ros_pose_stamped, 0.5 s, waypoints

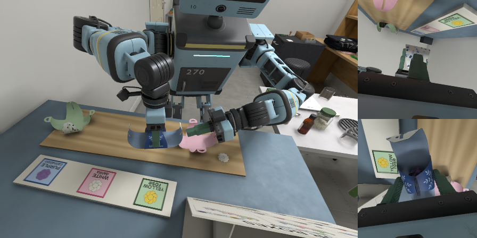R 548 -264 154, -1 -1 -100, -100 0 1, 67. L 547 -155 155, -1 -94 -34, 100 -1 0, 0. Base. Camera 923 -263 534, -75 14 -64, 12 99 7
right_pose: {position: {x: 0.5482, y: -0.2643, z: 0.1544}, orientation: {x: 0.708, y: -0.706, z: -0.001, w: 0.006}}
right_gripper: {position: 0.0673}
left_pose: {position: {x: 0.5475, y: -0.1547, z: 0.1553}, orientation: {x: 0.581, y: 0.575, z: -0.408, w: 0.407}}
left_gripper: {position: 0.0000}
base: {forward: 0.0000, left: 0.0000, turn_left: 0.000}

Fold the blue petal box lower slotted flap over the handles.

right_pose: {position: {x: 0.5493, y: -0.2636, z: 0.1547}, orientation: {x: 0.709, y: -0.705, z: 0.000, w: 0.004}}
right_gripper: {position: 0.0635}
left_pose: {position: {x: 0.5482, y: -0.1595, z: 0.1532}, orientation: {x: 0.580, y: 0.577, z: -0.406, w: 0.408}}
left_gripper: {position: 0.0004}
base: {forward: -0.0006, left: -0.0002, turn_left: -0.001}
